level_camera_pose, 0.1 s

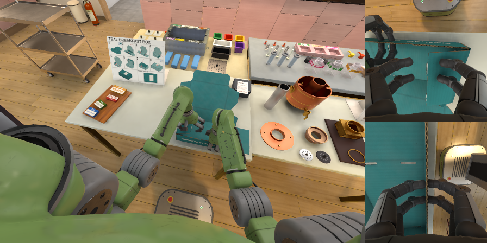R 167 731 307, 0 100 -3, -21 -3 -98, 0, tips 19 -6 129, 18 7 132, -18 7 131, -18 -7 130. L 51 672 376, 20 98 -5, -95 21 23, 47, tips 18 31 130, 18 -32 130, -18 -31 131, -18 31 130. Base. Camera 1557, 0 85 53, 100 0 0
R542683327500600497479497402000t500500500i500500500m500500500r500500500 L513668344520598495405521523047t500500500i500500500m500500500r500500500 B500500500

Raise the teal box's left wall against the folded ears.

R542683327499600497479497402000t500516488i499474481m500472473r500527476 L509664345520598495405521523025t500488500i500512500m500512500r500488500
